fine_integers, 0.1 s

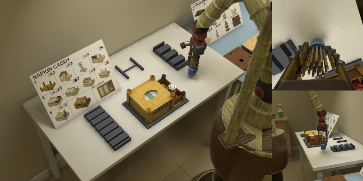R 531 38 88, 1 0 -100, -99 16 -1, 46. Base. Camera -621 863 1447, 61 -25 -75, -38 -92 0
53148,3838,8778,-20354,23799,-120,4634,0,0,0

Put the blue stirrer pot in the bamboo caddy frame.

52196,7985,12749,-21430,22877,-65,3711,0,-1,1
